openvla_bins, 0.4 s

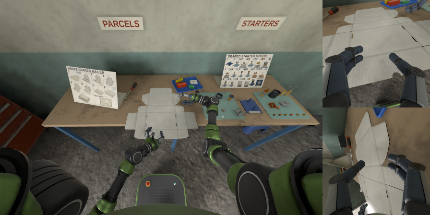R 175 -70 903, -68 0 73, 60 57 56, 52, tips 0 -35 146, 12 34 147, -12 35 146. L -39 165 750, 15 -44 89, 96 26 -3, 60, tips 0 39 146, 12 -38 147, -12 -38 146. Base. Head 0 53. Camera 1590, 0 -61 -80

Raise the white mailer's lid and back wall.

128 123 132 123 118 137 106 128 128 128 128 128 128 128 128 128 129 129 128 128 128 128 121 128 128 128 128 128 128 128 128 128 128 128 128 128 128
